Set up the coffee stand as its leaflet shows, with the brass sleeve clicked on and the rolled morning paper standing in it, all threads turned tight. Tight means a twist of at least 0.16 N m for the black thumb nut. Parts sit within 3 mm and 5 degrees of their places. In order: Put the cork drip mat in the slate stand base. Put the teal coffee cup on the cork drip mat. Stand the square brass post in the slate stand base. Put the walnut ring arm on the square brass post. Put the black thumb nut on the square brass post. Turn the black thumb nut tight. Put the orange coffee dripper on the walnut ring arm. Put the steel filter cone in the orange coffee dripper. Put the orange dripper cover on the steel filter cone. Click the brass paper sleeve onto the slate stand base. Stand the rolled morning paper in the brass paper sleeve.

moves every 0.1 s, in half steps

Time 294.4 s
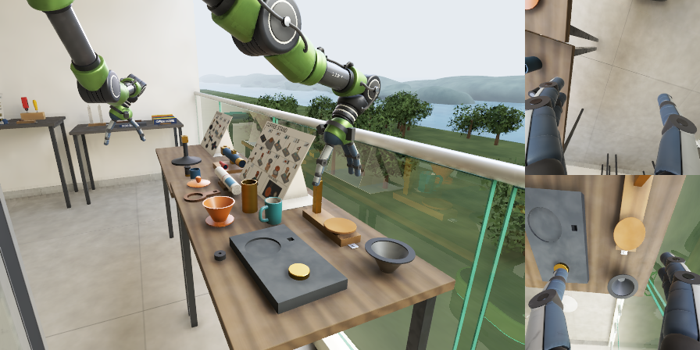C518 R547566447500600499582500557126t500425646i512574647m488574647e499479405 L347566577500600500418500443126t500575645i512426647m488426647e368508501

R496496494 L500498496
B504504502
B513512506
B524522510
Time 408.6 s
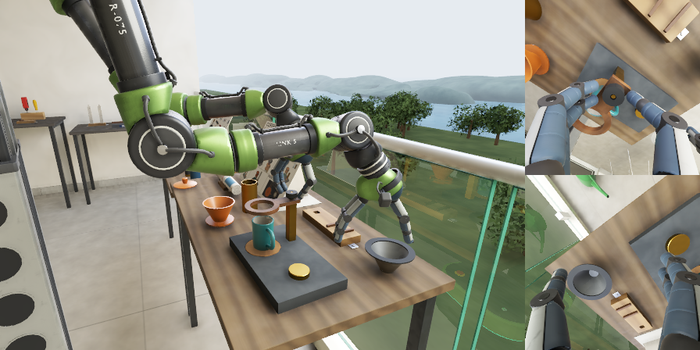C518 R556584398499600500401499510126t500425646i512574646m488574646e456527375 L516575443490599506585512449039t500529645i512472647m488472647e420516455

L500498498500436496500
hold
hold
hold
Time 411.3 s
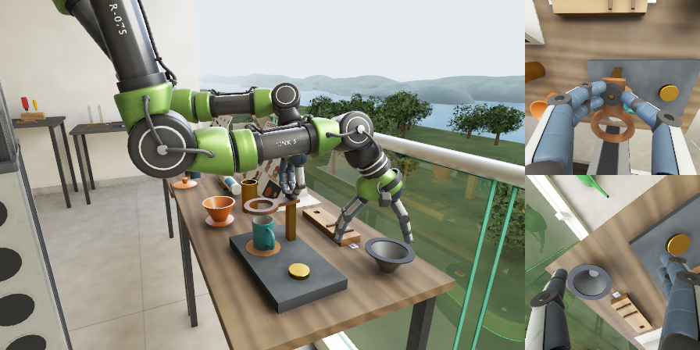C518 R556584398499600500401499510126t500425646i512574646m488574646e456527375 L516575442497599511525512404021t500520644i512483646m488481646e427512457

L496498500498590500500
L496498500498578500500
L496498500500564500500
L496498500500550500500
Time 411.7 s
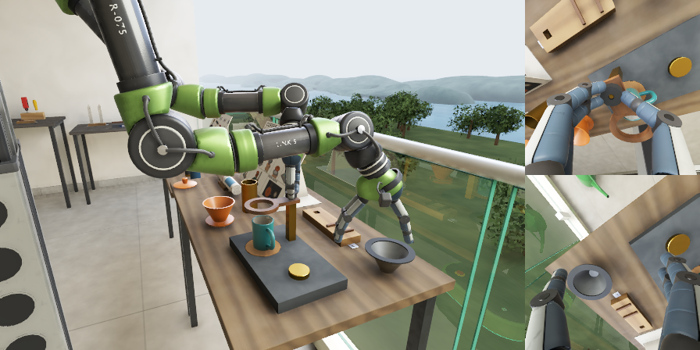C518 R557584398499600500401499510126t500425646i512574646m488574646e456527375 L516575442503599511481511402021t500520644i512483646m488481646e432508457

L496498500500532500500
L496498500500518500500
hold
hold
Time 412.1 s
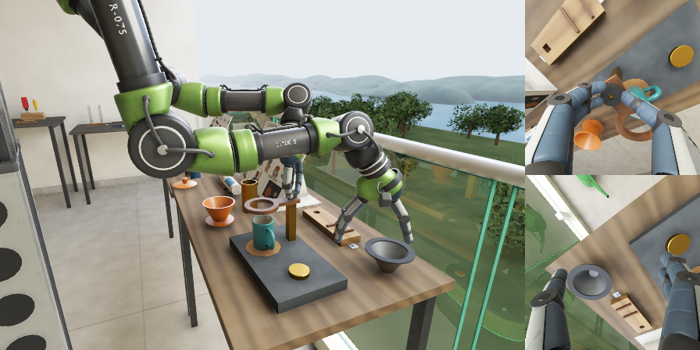C518 R556584398499600500401499510126t500425646i512574646m488574646e456527375 L516575442504599510468511406021t500520644i512483646m488481646e433507456

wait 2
Lt500488496i500510497m500510497
Lt500501500i500501500m500501500
Lt500501500i500499500m500499500
L496496502t500502500i500497500m500497500
L496488500t500503500i500496500m500496500
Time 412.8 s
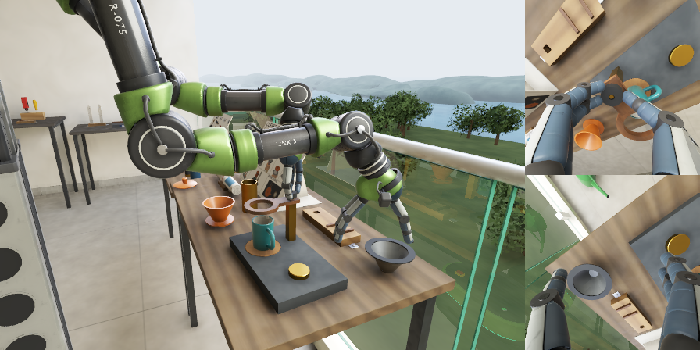C518 R556584398499600500401499510126t500425646i512574646m488574646e456527375 L516575442504599510468511406026t500522644i512481647m488479647e433507456

L496476502500502500500t500508501i500489500m500491500
L499464512500506496500t500518501i500482500m500484500
L498458528499512492500t500524501i500476500m500478500
L492458555499522484500t500527501i500474500m500474500
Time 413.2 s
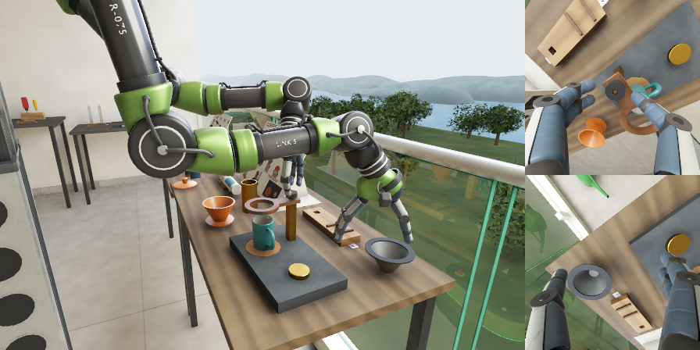C518 R556584398499600500401499510126t500425646i512574646m488574646e456527375 L516571443506599510465512407058t500539646i512464647m488464647e432508457

L486466579498534480500t500526500i500473500m500472500
L484490598502550476500t500525500i500479500m500474500
L487516605506562473500t500515499i500483499m500483499
L488544595510572477500t500507499i500490499
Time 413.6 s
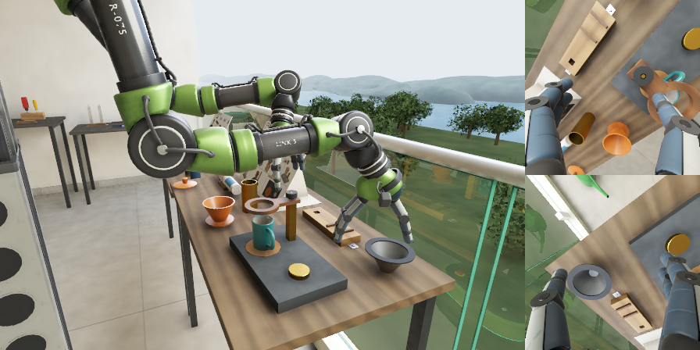C518 R556584398499600500401499510126t500425646i512574646m488574646e456527375 L515568457520598507447517417120t500570646i512435647m488432647e427512462

L488560579515576483500
L483566558517578489500t500501500
L478566544518578495500
L469560537520580498500
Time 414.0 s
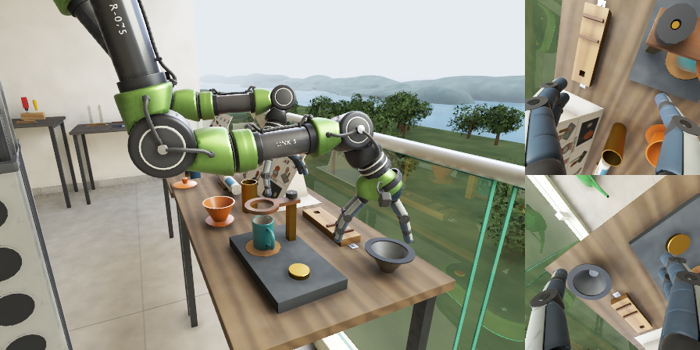C518 R557584398499600500401499510126t500425646i512574646m488574646e456527375 L514578468530595504420528447125t500572646i512430647m488430647e425513465

L462554531520580500500
L456546530520580502500
L454538528520578504500
L448530526521578506500
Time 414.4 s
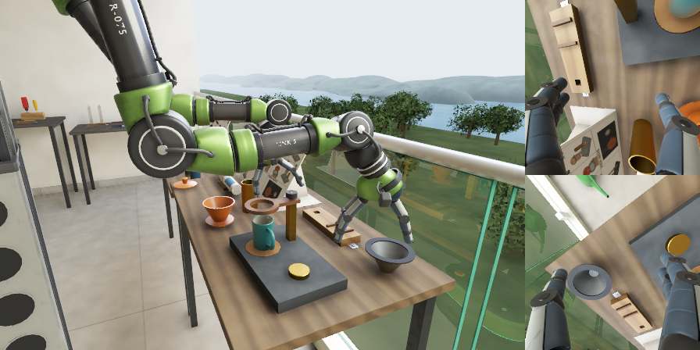C518 R556584398499600500401499510126t500425646i512574646m488574646e456527375 L508586473531595501406531488125t500572646i512430647m488430647e422515464

L444522525521578508500
L440512523521578510500
L434506523519578512500
L426498522519578514500
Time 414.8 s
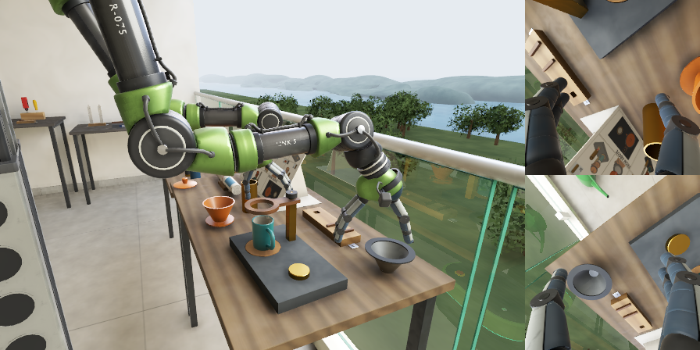C518 R556584398499600500401499510126t500425646i512574646m488574646e456527375 L499589476526596499409525532125t500572646i512430647m488430647e415519463

L415490521517578517500
L405486518518578519500
L397486514516576521500
L391488515514574521500
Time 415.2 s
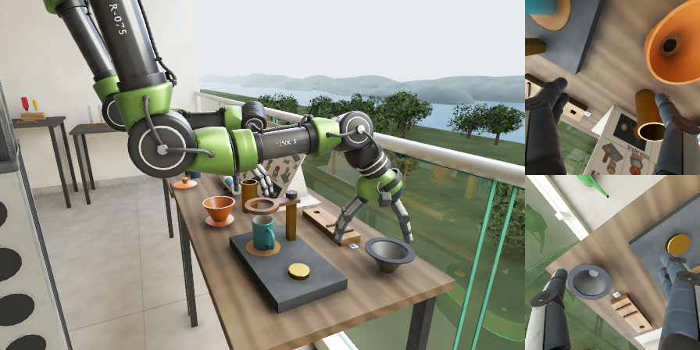C518 R556584398499600500401499510126t500425646i512574646m488574646e456527375 L486587479517599498428513569125t500572646i512430647m488430647e403524461

L391492515512570521500
L399496512509560517500
L411500511507550515500
L426504508505538512500
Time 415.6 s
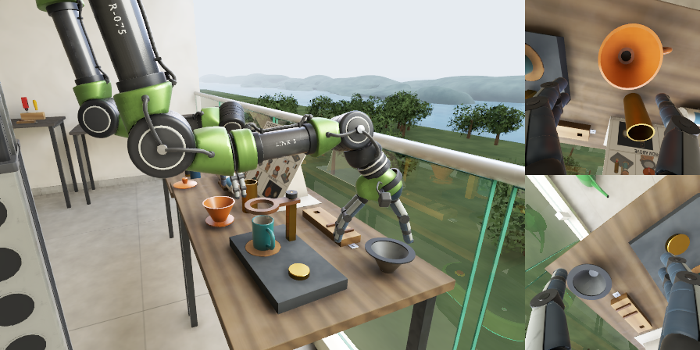C518 R556584398499600500401499510126t500425646i512574646m488574646e456527375 L470586481506600499455503589125t500572646i512430647m488430647e388527460

L440508505503530510500
L454510502501522508500
L466510499501516508500
L478508500
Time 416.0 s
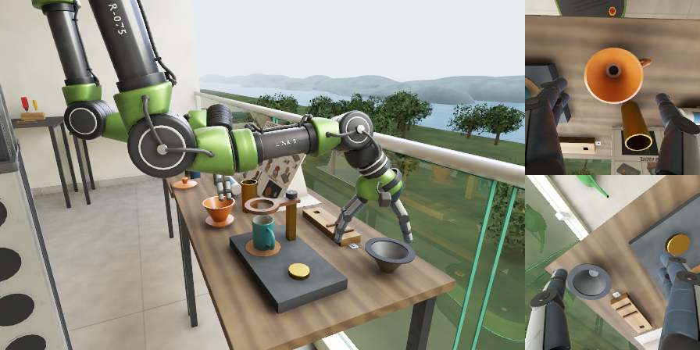C518 R556584398499600500401499510126t500425646i512574646m488574646e456527375 L462588482501600500468501595125t500572646i512430647m488430647e380528460

L488504499
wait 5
L498500498
hold
hold
L498500500
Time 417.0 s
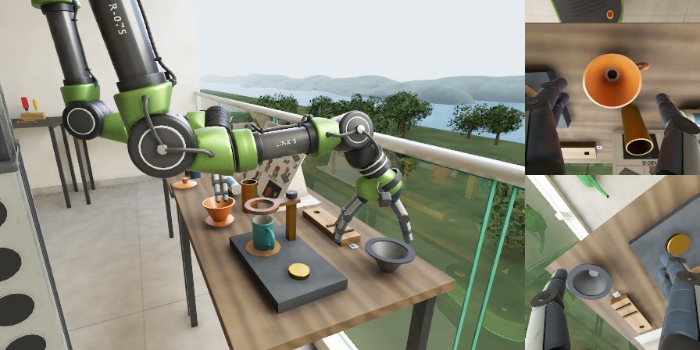C518 R556584398499600500401499510126t500425646i512574646m488574646e456527375 L460589481500600500470500595125t500572646i512430647m488430647e379528460

L498500500
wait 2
L498510500
L498524500
L498536500
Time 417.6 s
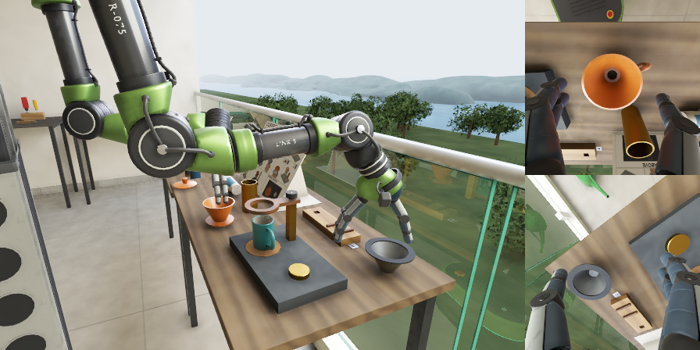C518 R556584398499600500401499510126t500425646i512574646m488574646e456527375 L460591481500600500470500595125t500572646i512430647m488430647e380528460

L498542498500500498500
L498542498
L498538498
L496532500
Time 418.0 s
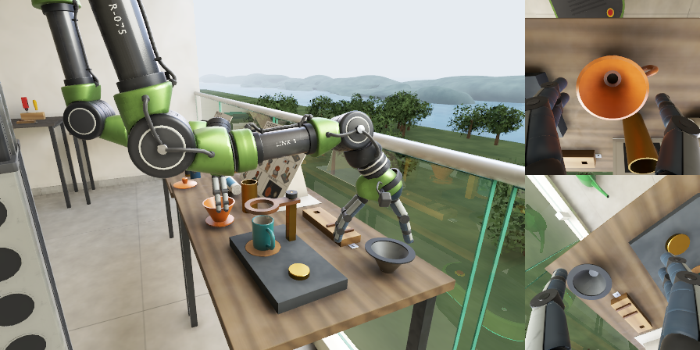C518 R556584398499600500401499510126t500425646i512574646m488574646e456527375 L460597481500600500470500595125t500572646i512430647m488430647e380528460

L498524500
L496516500
hold
hold
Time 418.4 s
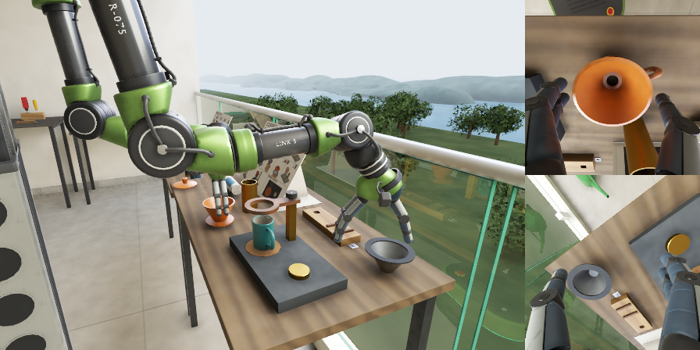C518 R556584398499600500401499510126t500425646i512574646m488574646e456527375 L460600481500600500470500595125t500572646i512430647m488430647e380528460

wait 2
Lt500496500i500504500m500504500
Lt500495500i500505500m500505500
Lm500505500
Lt500496500i500504500m500505500
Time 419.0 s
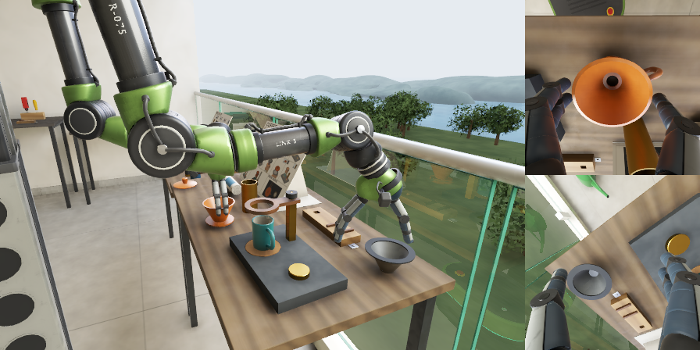C518 R556584398499600500401499510126t500425646i512574646m488574646e456527375 L460600481501600500470500595115t500567646i512435647m488436647e380528460

Lt500496500i500504500m500505500
Lt500496500i500504500m500505500
Lt500496500i500504500m500505500
Lt500496500i500504500m500505500
Lt500496500i500504500m500505500
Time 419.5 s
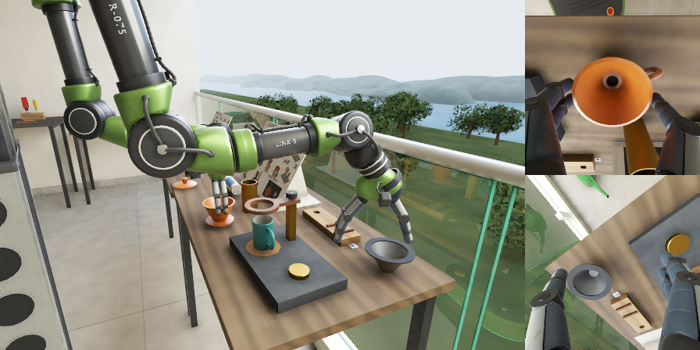C518 R556584398499600500401499510126t500425646i512574646m488574646e456527375 L460600481500600500470500595101t500560646i512441647m488443647e380528460

Lt500496500i500504500m500505500
Lt500496500i500504500m500505500
Lt500501500i500505500m500499500
Li500505500m500499500
Lt500497500i500501500m500503500
Lt500489501i500505501m500509501
Lt500482501i500509501m500513501
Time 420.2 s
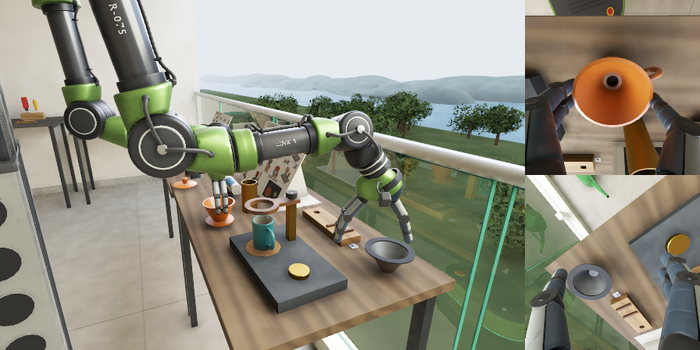C518 R556584398499600500401499510126t500425646i512574646m488574646e456527375 L460600481500600500470500595094t500557646i512446647m488446646e380528460

R500498502 L498496500t500482501i500512501m500514501
R509500511500498500500 L498488500500498500500i500513500m500514500
R520500522500496500500 L498476498500496500500m500515500
R535502537500492500500 L497466492502488496500
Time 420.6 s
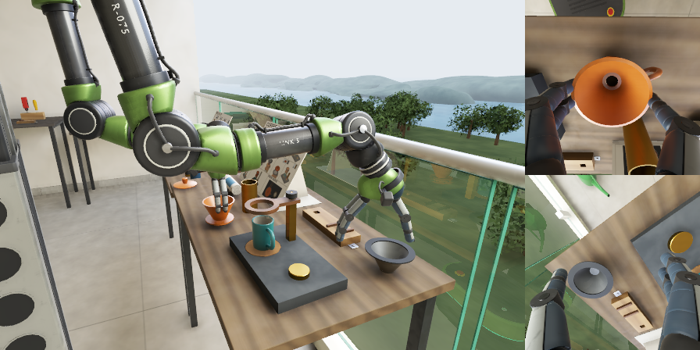C518 R558584400499600500400499509126t500425646i512574646m488574646e458526376 L460598481500600500469500595092t500556646i512447646m488447646e380528460

R548504550500490498500 L497456486501478492500
R563508563500486498500 L496448478501464488500
R570512569500482498500 L496444474501452484500
R565518565500482498500 L498450476496442476500
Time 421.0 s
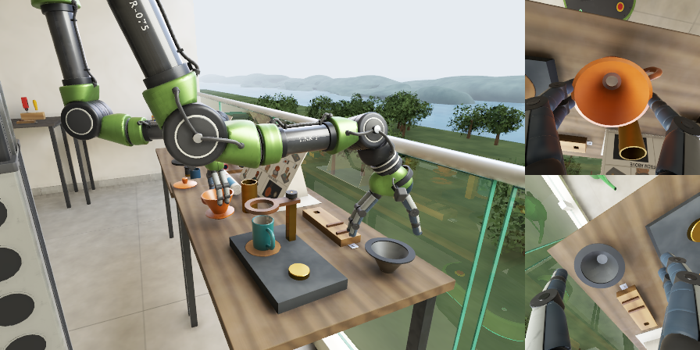C518 R568586410499600500400499501126t500425646i512574646m488574646e468523380 L460591478507600502451502587092t500556646i512447646m488447646e379528459

R555524556500486498500 L500460478493436468500
R537530539502490498500 L503470484489434465500
R522532524 L505478486485432463500
R509524513502496498500 L507482485481432463500
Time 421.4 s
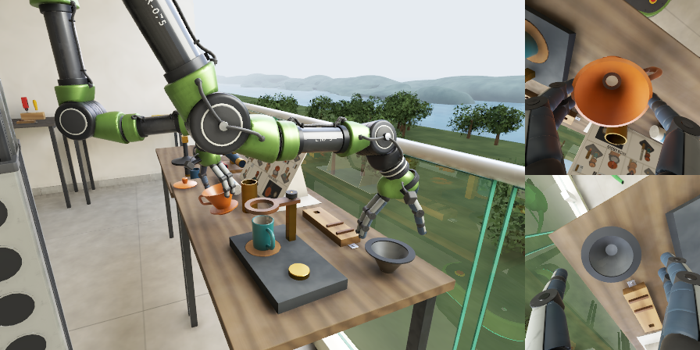C518 R574591416500600500400500496126t500425646i512574646m488574646e477520384 L462586475525597502426518564092t500556646i512447646m488447646e374528459

L509482481477430464500
L512478477473430466500
L514474473471430468500
L517470468470430472500
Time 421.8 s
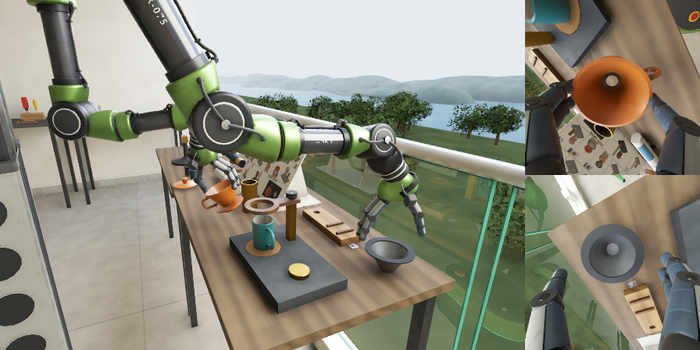C518 R575592416500600500400500495126t500425646i512574646m488574646e478519385 L464583472542591502413540529092t500556646i512447646m488447646e370528459

L517466464466430477500
L519458460464430479500
L517452460462430483500
L519446458461432485500
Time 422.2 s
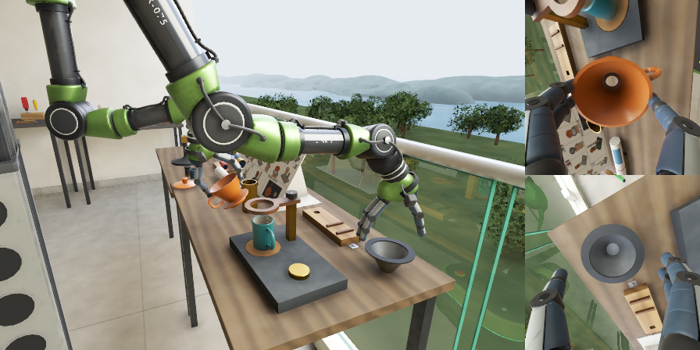C518 R575592416500600500400500495126t500425646i512574646m488574646e478519385 L468577466551586504415551487092t500556646i512447646m488447646e368528459

L519440458459432489500
L517436460457432493500
L517432462458430497500
L519432462458432503500
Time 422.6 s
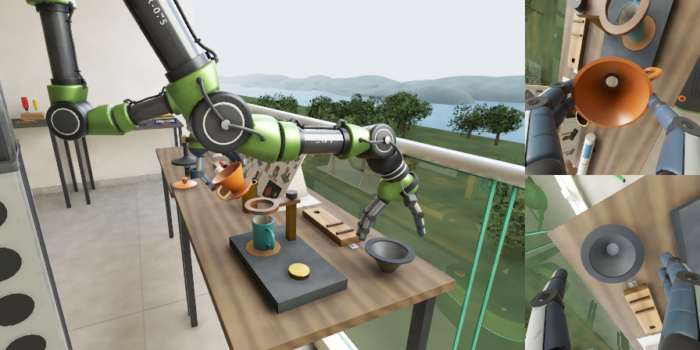C518 R575592416500600500400500495126t500425646i512574646m488574646e478519385 L471567460553585505430547446092t500556646i512447646m488447646e369528459

L525434458459432509500
L536442449459434517500
L547448440462434525500
L561454433467436535500
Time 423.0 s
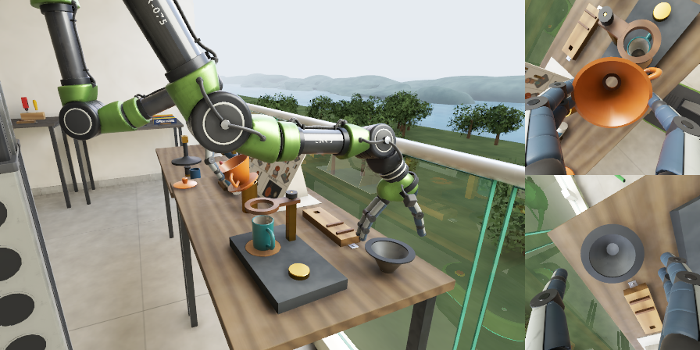C518 R575592416500600500400500495126t500425646i512574646m488574646e478519385 L477558452543590504452526416092t500556646i512447646m488447646e377528459

L570460428471440542500
L576468426478446548500
L574478428482454548500
L565492435487464541500
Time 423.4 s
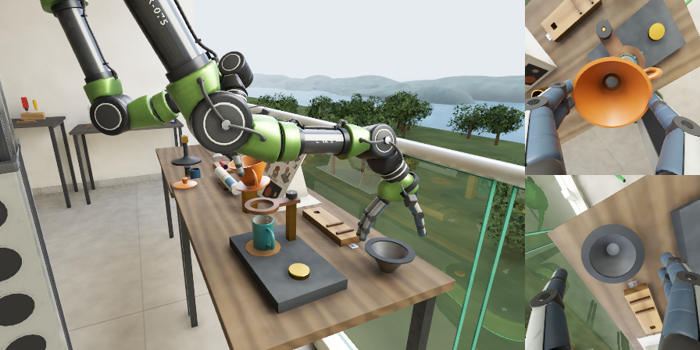C518 R575592416500600500400500495126t500425646i512574646m488574646e477519385 L489555441518598502474506404092t500556646i512447646m488447646e398525459

L552508446493472533500
L539518461496478524500
L526524474497484518500
L517524485
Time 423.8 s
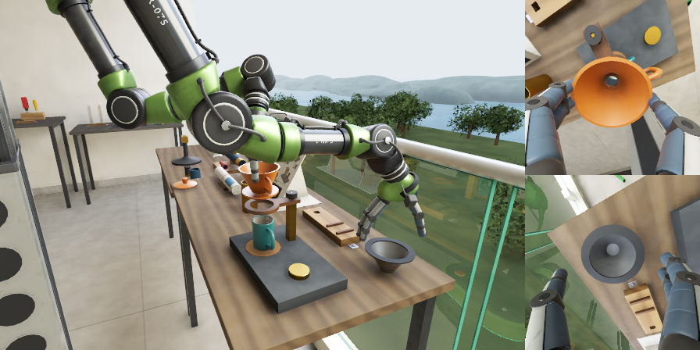C518 R575592416500600500400500495126t500425646i512574646m488574646e477519385 L495558434503600501485501401092t500556646i512447646m488447646e411521457

L507522491498494506500
L504514496
hold
hold
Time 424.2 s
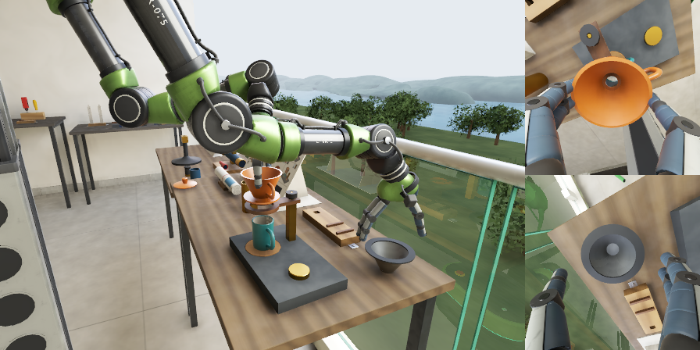C518 R575592416500600500400500495126t500425646i512574646m488574646e477519385 L496560434501600500487500401092t500556646i512447646m488447646e413520457

hold
L496498500
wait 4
R496498502
hold
hold
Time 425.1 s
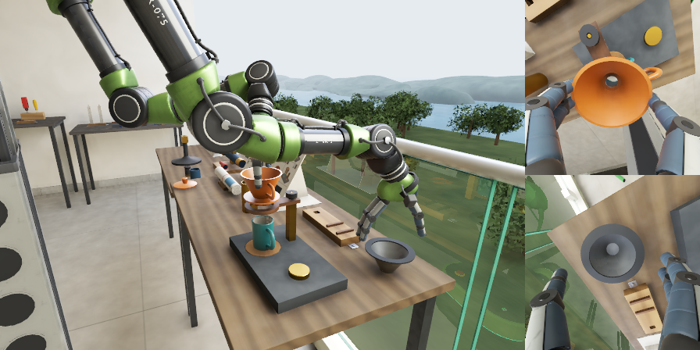C518 R575592416500600500400500495126t500425646i512574646m488574646e477519385 L496560433501600500487500401092t500556646i512447646m488447646e412520457

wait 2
R498496500 L496500500500500498500
L494502500498500496500
L494506500
L496508500
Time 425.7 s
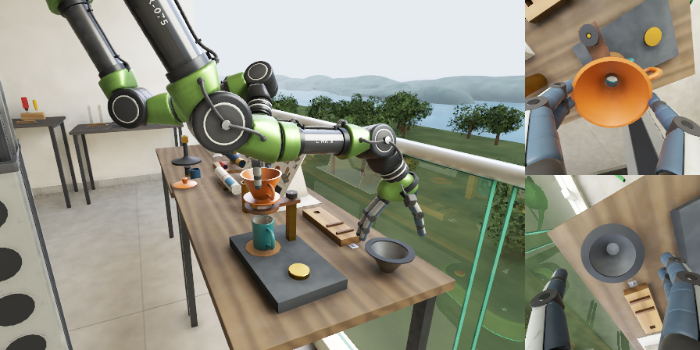C518 R575592416500600500400500495126t500425646i512574646m488574646e477519385 L496561433502600500487500401092t500556646i512447646m488447646e411520457

L496510500
L498510500
L498510500
L498510500
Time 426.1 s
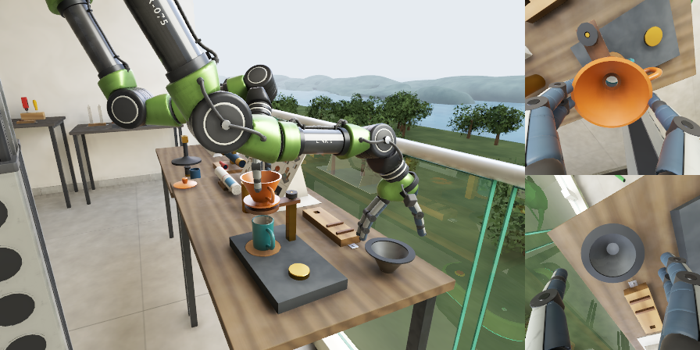C518 R575592416500600500400500495126t500425646i512574646m488574646e477519385 L496563433503600499487500401092t500556646i512447646m488447646e411520457

L496510500
L496512500
L494510497502498498500
R496498500 L492506495502496496500
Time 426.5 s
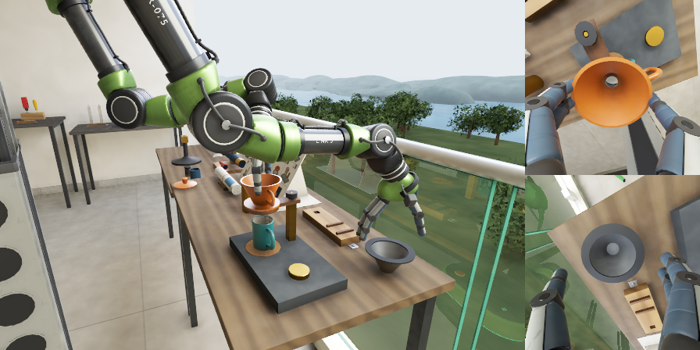C518 R575592416500600500400500495126t500425646i512574646m488574646e477519385 L496565433503600499487500401092t500556646i512447646m488447646e411521457

L487504493503496494500
L487504491503494492500
L487506491503494492500
L487504491
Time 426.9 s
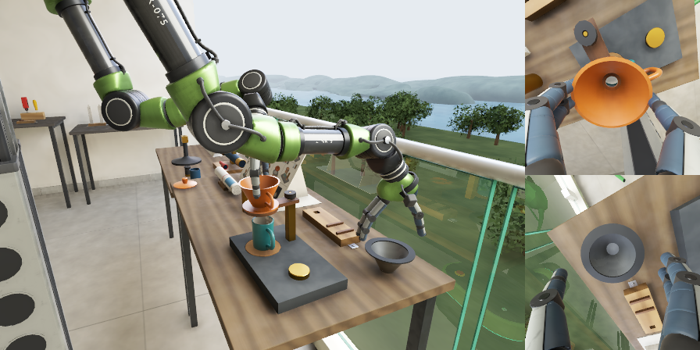C518 R575592416500600500400500495126t500425646i512574646m488574646e477519385 L495566432506600501490502400092t500556646i512447646m488447646e407522456

L490504495502496496500
hold
hold
hold
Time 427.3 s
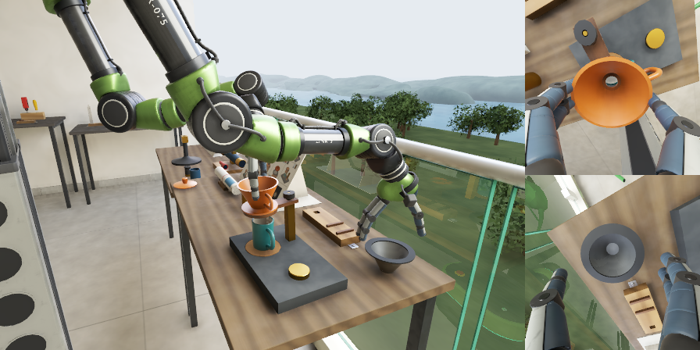C518 R575592416500600500400500495126t500425646i512574646m488574646e477519385 L494566431508600502492503400092t500556646i512447646m488447646e405523456

R498508500498498500500 L496502500t500488501i500509501m500510501
R498520498 Lt500496500i500503500m500503500
R498534498 Lt500501500i500499500m500499500
R498540498 L498498500t500502500i500498500m500498500
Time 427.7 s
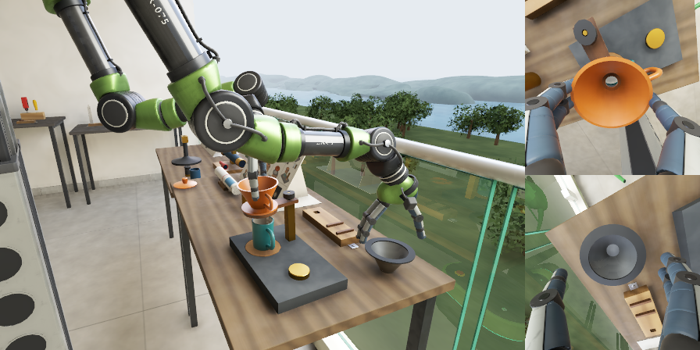C518 R575595416500600499400500494126t500425646i512574646m488574646e478519385 L494567431508600502492503400094t500557645i512446646m488446646e405523456

R498540500 L498488500t500503500i500497500m500497500
R496536500 L498478500t500504500i500496500m500496500
R496530500 L496464500t500512500i500488500m500487500
R496524500 L494452504t500511501i500487501m500486501
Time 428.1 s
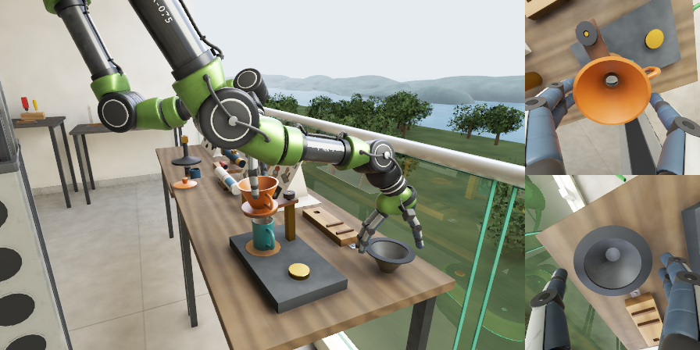C518 R575601416500600499400500494126t500425646i512574646m488574646e480518386 L494564431508600502492503400107t500564646i512440647m488440646e405523456

L485442517500496500500t500510500i500489501
L473440534500492502500t500506500i500493500m500493500
L453452560500486504500
L434468582498482504500
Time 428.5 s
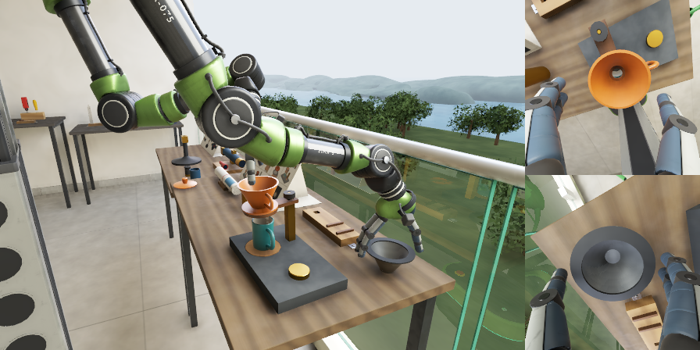C518 R575603416500600499400500494126t500425646i512574646m488574646e481517386 L491556436508600502495503400126t500575646i512427647m488427647e404523457

L422488597498478506500
L418504605498476506500
L418522605498476506500
L420538603498476506500
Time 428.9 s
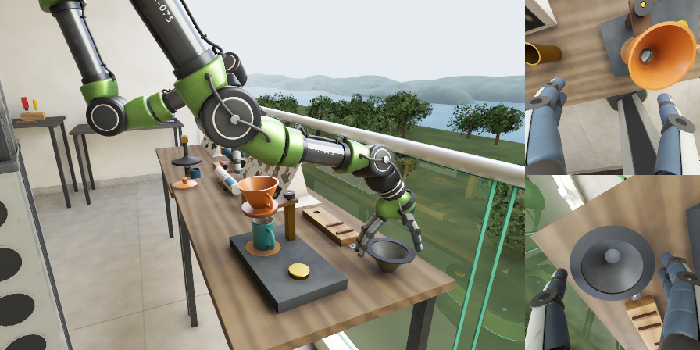C518 R575603416500600499400500494126t500425646i512574646m488574646e481517386 L479555451505600502508501400126t500575646i512427647m488426647e393526461

L427552590498478506500
L438562577498480506500
L454566556498484504500
L469566539498488504500
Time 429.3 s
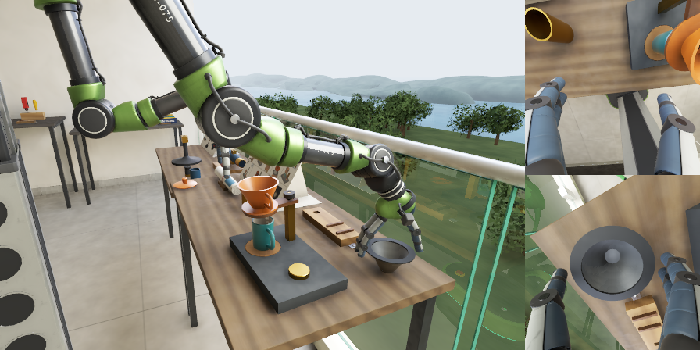C518 R575603416500600499400500494126t500425646i512574646m488574646e481517386 L469564464501600500519500402126t500575646i512427647m488426647e383528461

L480558522500490502500
L489548511
L492532505
L496518502
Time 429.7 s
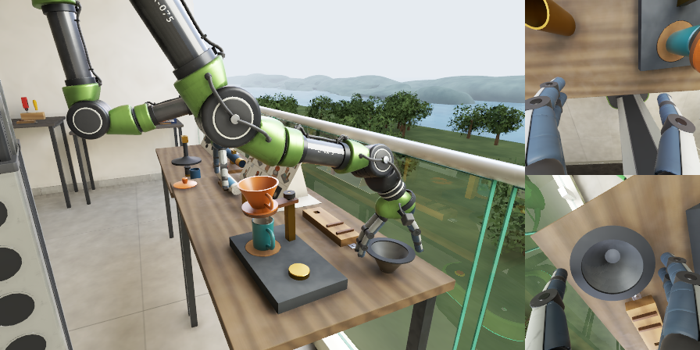C518 R575603416500600499400500494126t500425646i512574646m488574646e481517386 L467573467500600500523500403126t500575646i512427647m488426647e380528461

hold
hold
hold
hold
Rt500505499i500494500m500494500 Lt500492500i500508500m500509500
